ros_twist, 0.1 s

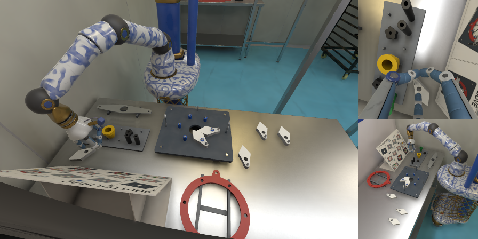R 601 -143 78, -15 21 -97, 95 -25 -20, 43, tips 0 -3 143, 7 7 144, -65 38 149. Base. Camera 924 245 620, -67 -12 -73, -16 99 -1

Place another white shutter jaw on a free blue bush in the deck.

twist: {linear: {x: 0.039, y: -0.108, z: -0.015}, angular: {x: -0.23, y: -0.25, z: 0.23}}
gripper: {position: 0.062}
thumb: {thumb_x: 0.000, thumb_y: -0.066, thumb_z: 0.002}
index: {index_x: 0.024, index_y: 0.009, index_z: 0.000}
middle: {middle_x: -0.028, middle_y: 0.014, middle_z: 0.000}
cmd_vel: {linear: {x: 0.000, y: 0.000}, angular: {z: 0.00}}
